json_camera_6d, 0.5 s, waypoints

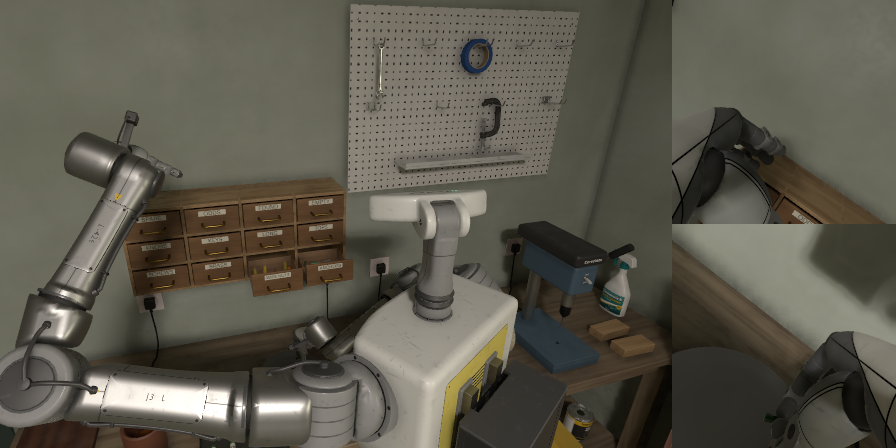R -121 450 1427, -8 88 47, -39 -46 80, 0, tips 18 42 122, 19 58 124, 7 48 69, -11 45 62. L -389 -132 922, 45 9 89, 84 28 -45, 104, tips 9 10 133, 25 -112 135, 6 -113 135, -11 -113 131. Camera 1916, 0 -92 -39
{"right": {"position": [-0.121, 0.450, 1.427], "rotation": [-0.918, 0.117, -0.379, -0.388, -0.458, 0.799], "gripper": 0.000, "thumb": [0.018, 0.042, 0.122], "index": [0.019, 0.058, 0.124], "middle": [0.007, 0.048, 0.069], "ring": [-0.011, 0.045, 0.062]}, "left": {"position": [-0.389, -0.132, 0.922], "rotation": [0.295, -0.954, -0.048, 0.845, 0.284, -0.454], "gripper": 0.104, "thumb": [0.009, 0.010, 0.133], "index": [0.025, -0.112, 0.135], "middle": [0.006, -0.113, 0.135], "ring": [-0.011, -0.113, 0.131]}}

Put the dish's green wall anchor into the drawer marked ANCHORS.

{"right": {"position": [-0.077, 0.395, 1.346], "rotation": [-0.631, 0.383, -0.675, -0.744, -0.052, 0.666], "gripper": 0.000, "thumb": [0.019, 0.047, 0.120], "index": [0.020, 0.054, 0.122], "middle": [0.007, 0.048, 0.069], "ring": [-0.011, 0.045, 0.063]}, "left": {"position": [-0.388, -0.132, 0.922], "rotation": [0.296, -0.954, -0.049, 0.844, 0.285, -0.453], "gripper": 0.104, "thumb": [0.009, 0.010, 0.133], "index": [0.025, -0.112, 0.135], "middle": [0.006, -0.113, 0.135], "ring": [-0.011, -0.113, 0.131]}}
